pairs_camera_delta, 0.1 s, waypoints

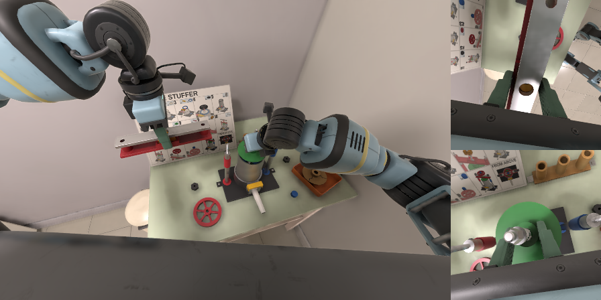R 97 -13 525, -15 15 98, 96 -20 18, 35. L -148 -32 377, 0 64 77, 30 73 -61, 41. Base. Camera 615, 0 -64 -77

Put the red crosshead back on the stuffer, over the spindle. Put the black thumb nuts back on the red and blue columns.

R: position x=+0 y=+14 z=+17 rotation rx=+0.1 ry=+0.4 rz=+0.3 grip=-5 | L: position x=+0 y=-1 z=-2 rotation rx=+0.0 ry=+0.3 rz=+0.4 grip=-10 | base forward=+0 left=+0 turn_left=+0.0
